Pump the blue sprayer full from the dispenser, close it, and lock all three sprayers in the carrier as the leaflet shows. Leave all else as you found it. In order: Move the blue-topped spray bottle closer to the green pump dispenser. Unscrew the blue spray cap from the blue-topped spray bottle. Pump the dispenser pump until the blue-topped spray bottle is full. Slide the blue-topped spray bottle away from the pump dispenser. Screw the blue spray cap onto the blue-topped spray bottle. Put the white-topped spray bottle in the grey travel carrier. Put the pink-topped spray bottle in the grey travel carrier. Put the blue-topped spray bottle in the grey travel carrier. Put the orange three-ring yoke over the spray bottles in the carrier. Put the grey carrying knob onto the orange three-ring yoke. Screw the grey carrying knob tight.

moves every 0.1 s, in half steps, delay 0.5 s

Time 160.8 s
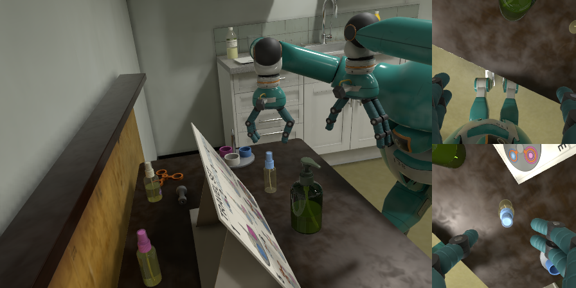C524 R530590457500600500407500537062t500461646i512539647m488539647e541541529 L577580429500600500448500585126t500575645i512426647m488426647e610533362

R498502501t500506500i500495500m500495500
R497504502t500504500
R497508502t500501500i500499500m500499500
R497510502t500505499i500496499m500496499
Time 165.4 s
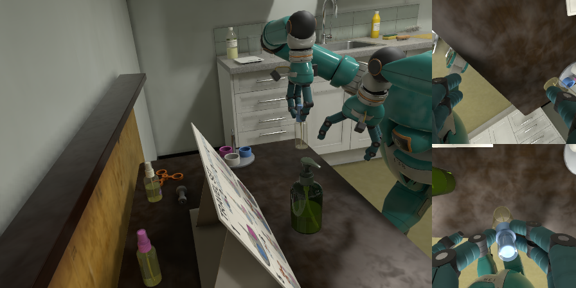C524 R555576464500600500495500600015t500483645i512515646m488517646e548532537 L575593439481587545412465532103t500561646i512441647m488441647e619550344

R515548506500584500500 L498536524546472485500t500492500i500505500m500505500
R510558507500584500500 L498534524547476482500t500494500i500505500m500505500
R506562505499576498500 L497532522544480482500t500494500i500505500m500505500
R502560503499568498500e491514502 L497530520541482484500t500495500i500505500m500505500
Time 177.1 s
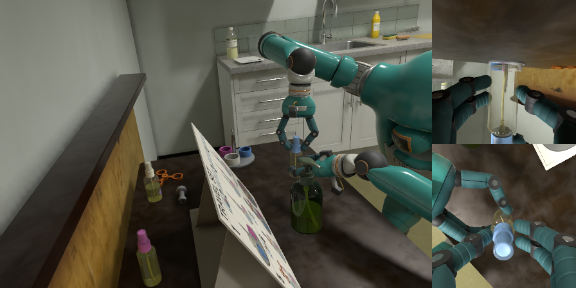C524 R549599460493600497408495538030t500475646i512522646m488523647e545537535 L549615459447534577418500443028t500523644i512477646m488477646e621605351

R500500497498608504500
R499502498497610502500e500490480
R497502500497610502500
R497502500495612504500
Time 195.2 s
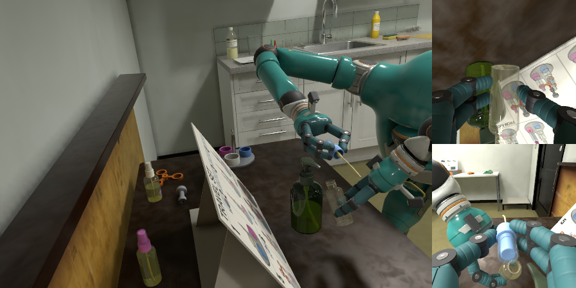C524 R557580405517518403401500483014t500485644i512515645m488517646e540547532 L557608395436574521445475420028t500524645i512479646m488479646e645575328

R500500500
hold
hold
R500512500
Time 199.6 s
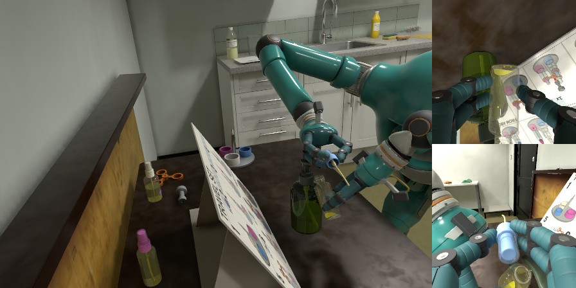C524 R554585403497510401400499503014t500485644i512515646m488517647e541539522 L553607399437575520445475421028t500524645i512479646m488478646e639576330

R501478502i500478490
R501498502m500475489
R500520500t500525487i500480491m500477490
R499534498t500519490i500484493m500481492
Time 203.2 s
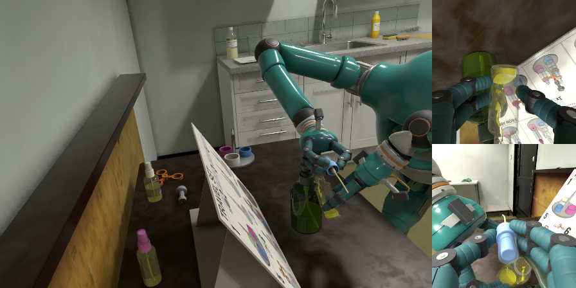C524 R554586403496510401400498503014t500485644i512515645m488517646e540540522 L553607398437575520445475421028t500523645i512479646m488478646e639575330

R500538500t500522489i500482491m500479491
R500516500t500525487i500479490m500477490
R500492500t500528484i500477488m500475488
R500478500i500477489
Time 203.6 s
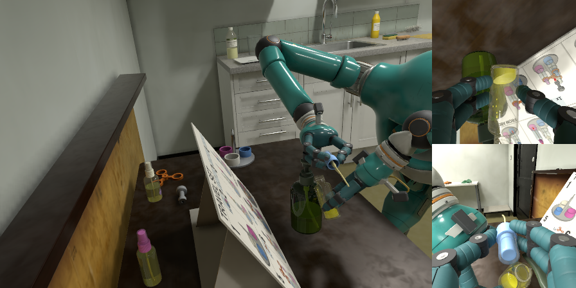C524 R554585403496509400400499503013t500485644i512515645m488517646e540540522 L553607398437575520445475421028t500523645i512479646m488478646e639575330

R500474500
R500482500
Rt500525487i500479490m500477490
Rt500520491i500483493m500481492
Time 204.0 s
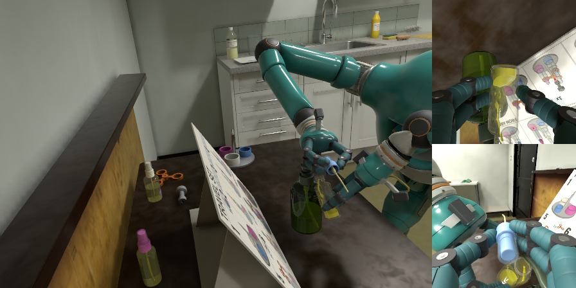C524 R554585403496510401400499504014t500485644i512514645m488517646e540540521 L553607398437575520445475421028t500523645i512479646m488478646e639575330

Rt500519491i500484493m500482492
hold
Rm500482493
hold
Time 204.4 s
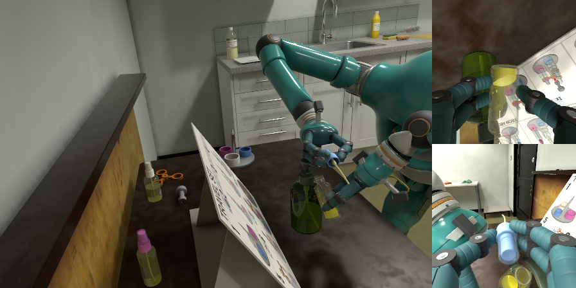C524 R554583403497510401400500503013t500485644i512514645m488517646e541538523 L553607398437575520445475421028t500523645i512479646m488478646e639575330

hold
hold
R500516500e494510499
R500532500e490522493
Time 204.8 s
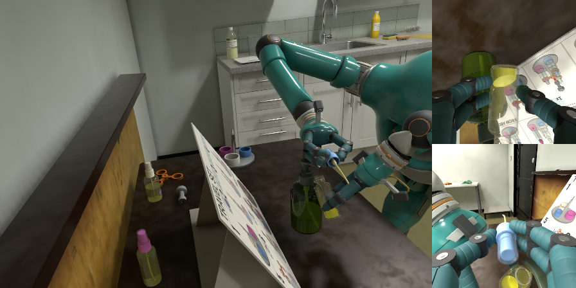C524 R554582403497509400400500503014t500485644i512514645m488517646e541538523 L553607398437575520445475421028t500523645i512479646m488478646e639575330

R500538500
R500538500502500499500t500523489i500482492m500480492
R500516500t500525487i500479490m500477490
R500492500t500528484i500477488m500475488
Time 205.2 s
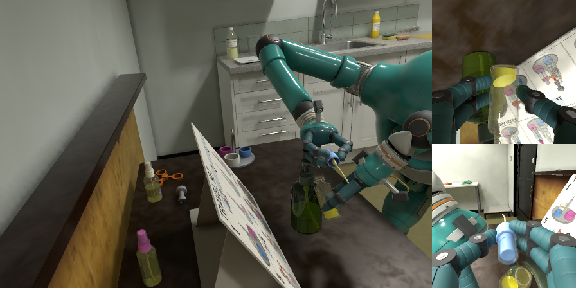C524 R554584403497509401400500503014t500485644i512514645m488517646e541539523 L553607398437575520445475421028t500523645i512479646m488478646e639575330

R500478500i500477489
R500476500t500528485
R501498502 Li500525490m500526490
R500520500t500525487i500479490m500477490
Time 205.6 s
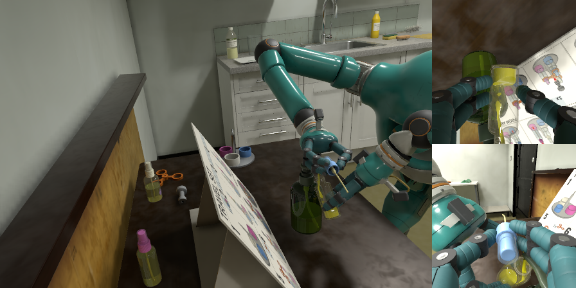C524 R554587403496509401400498504014t500485644i512514645m488517646e540541521 L553607398437575520445475421028t500523645i512479646m488478646e639575330

R500536500t500520491i500483493m500481493
R500538500t500522489i500482491m500480491
R500516500t500525487i500479490m500477490
R501492502t500528484i500477488m500475488
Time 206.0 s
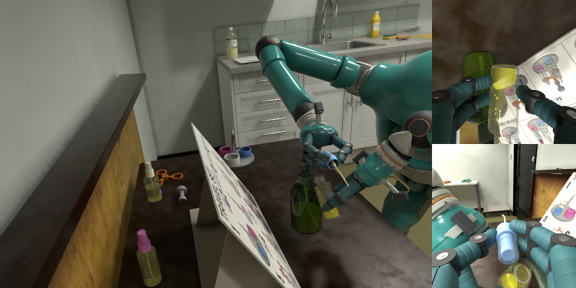C524 R554584403496510401400499504013t500485644i512514645m488517646e541539523 L553607398437575520444475421028t500523645i512479646m488478646e639575330

R501478502i500477489
R500476500
R500498500e498506507
R500522500t500525487i500479490m500477490
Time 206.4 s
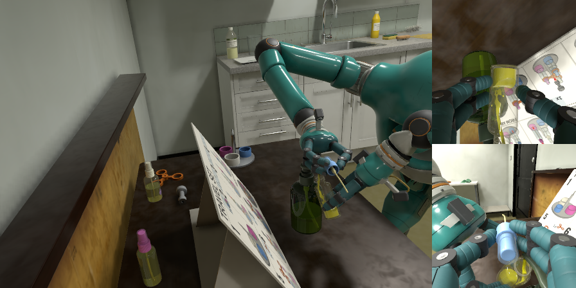C524 R554587403496509401400498504014t500485644i512514645m488517646e540541521 L553607398437575520445475421028t500523644i512478646m488478646e639575330

R498536501t500520491i500483493m500481493
R500538500t500522489i500482491m500480491
R500516500t500525487i500479490m500477490
R498492501t500528484i500477488m500475488
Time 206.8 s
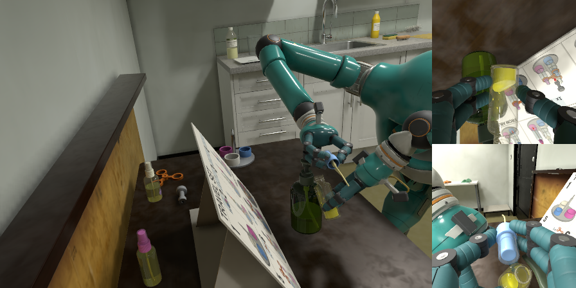C524 R554584403497510401400500503013t500485644i512514645m488517646e541539523 L553607398437575520445475421028t500523644i512478646m488478646e639575330

R500476500i500477489
R500476500t500528485
R500498500
R500520500t500525487i500479490m500477490
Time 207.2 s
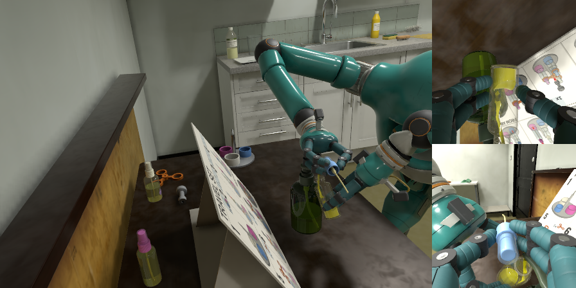C524 R554587403496509401400498504014t500485644i512514645m488517646e540541521 L553607398437575520445475421028t500523644i512478646m488478646e639575330

R500534500t500520490i500483492m500481492
R501538502t500522489i500482491m500480491
R501518502t500525487i500479490m500477490
R501492502t500528485i500477489m500475489
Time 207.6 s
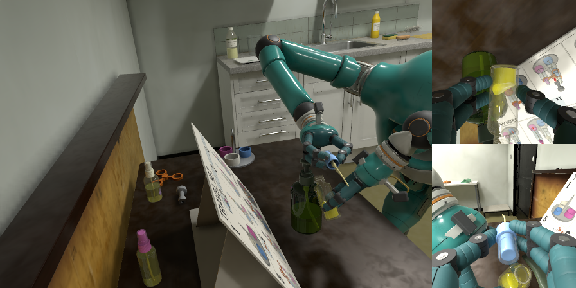C524 R554584403496510401400500504013t500485644i512514645m488517646e541539522 L553607398437575520444475421028t500523644i512478646m488478646e639575330

R501476502e505494516
R500476500
R500498500
R500520500t500525487i500479490m500477490
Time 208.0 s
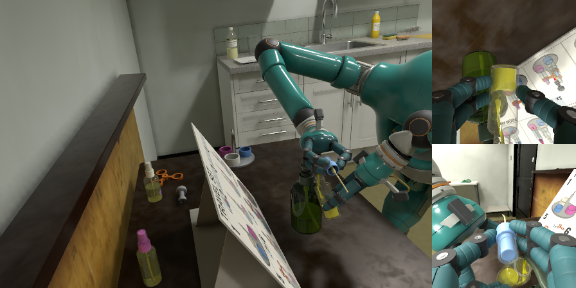C524 R554587403496509401400498504014t500485644i512514645m488517646e540541521 L553607398437575520445475421028t500523644i512478646m488478646e639575330

R500536500t500520490i500483492m500481492
R501538502t500522489i500481491m500480491
R501516502t500525487i500479490m500477490
R500492500t500528485i500477489m500475489
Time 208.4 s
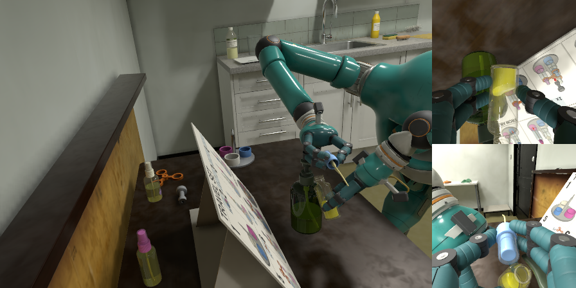C524 R554584403497510401400500503013t500485644i512514645m488517646e541539523 L553607398437575520444475421028t500523644i512478646m488478646e639575330

R500478500
R501476502
R501498502
R500520500t500525487i500479490m500477490
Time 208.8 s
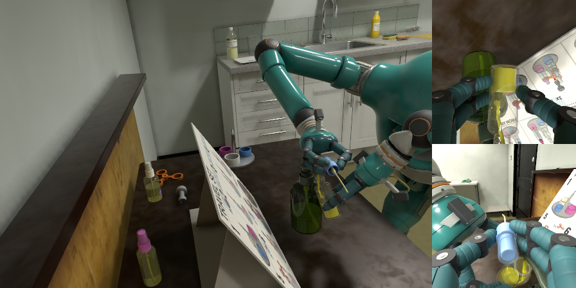C524 R554587403496509401400498504014t500485644i512514645m488517646e540541521 L553607398437575520445475421028t500523644i512478646m488478646e639575330

R499534498t500520490i500483492m500481492
R500538500t500522489i500481491m500480491
R500516500t500525487i500479490m500477490
R498492501t500528485i500477489m500475489e502500509
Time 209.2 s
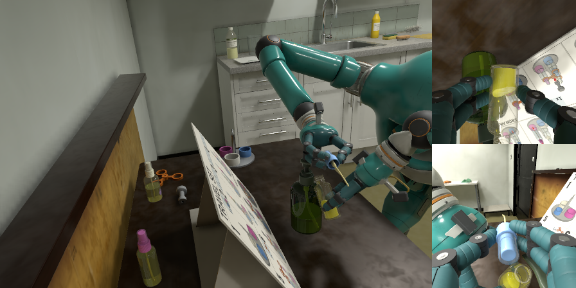C524 R554584403496510401400500503013t500485644i512514645m488517646e541539523 L553607398437575520445475421028t500523644i512478646m488478646e639575330

R498478501e503496518
R500476500
R500498500
R500522500t500525487i500478490m500477490
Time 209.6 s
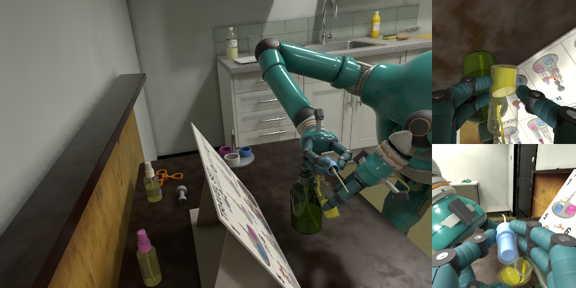C524 R554587403496509401400498504014t500485644i512514645m488517646e540541521 L553607398437575520445475421028t500523644i512478646m488478646e639575330

R500534500t500520491i500483492m500481492
R500536500t500522489i500481491m500480491
R500516500t500525487i500479490m500477490
R500492500t500528485i500477489m500475489
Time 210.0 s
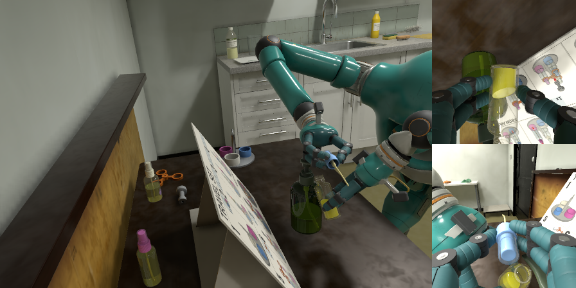C524 R554584403496510401400500504013t500485644i512514645m488517646e541539523 L553607398437575520445475421028t500523644i512478646m488478646e639575330

R500476500
R500476500
R501498502
R500520500t500525487i500479490m500477490
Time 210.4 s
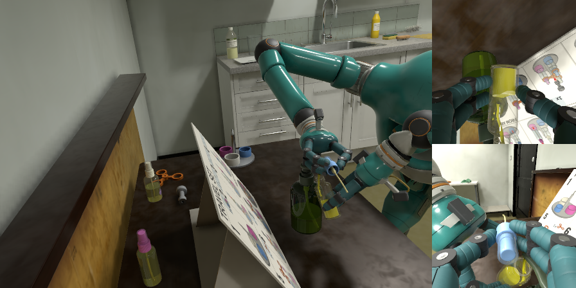C524 R554587403496509401400498504014t500485644i512514645m488517646e540541521 L553607398437575520445475421028t500523644i512478646m488478646e639575330

R500534500t500520491i500483493m500482493
R500538500t500522490i500482492m500480492
R500518500t500525487i500479490m500478490e494514499
R500492500t500528485i500477489m500475489
